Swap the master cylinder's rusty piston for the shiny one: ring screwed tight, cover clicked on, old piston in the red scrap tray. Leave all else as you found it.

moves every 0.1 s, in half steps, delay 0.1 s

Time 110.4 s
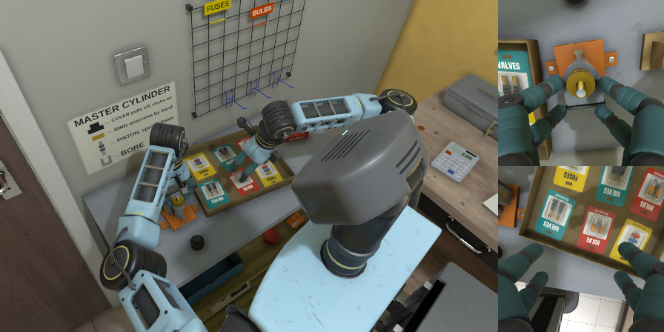C550 R511695413478596520566500575078t518453631i519547631m481547631r481453631e596649421 L461712397500600500412500452033t519524631i519475631m481476631r481524631e455667321

L504498499500536500500t500496500i500505500m500505500r500495500
L511498501500570500500t500498500i500504499m500503499r500496499
L517498501500604500500t500493498i500512496m500511496r500489496
L521498497500630500500t500488495i500520492m500518492r500482492
L523498493500642500500t500486494i500523490m500519491r500481491
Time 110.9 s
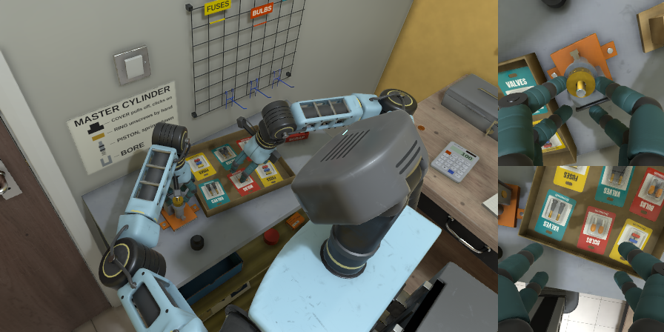C550 R511695413478596520566500575078t518453631i519547631m481547631r481453631e596649421 L462712397500600500401500486025t519521631i519479631m481484630r481516630e455666321

L522498489502646499500t500485494i500524490m500515493r500485493
L520498483502646499500t500485495m500509496r500490496
L517498480500648500500r500491496
L512498477500640500500m500509496e485496489
L507498481500600500500
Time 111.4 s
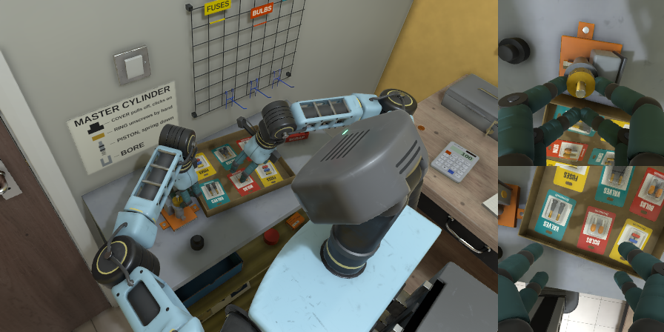C550 R511695413478596520566500575078t518453631i519547631m481547631r481453631e596649421 L467712396500600500437500577023t519519630i519480631m481494626r481506626e452663320

L502498487500556500500
hold
hold
hold
hold
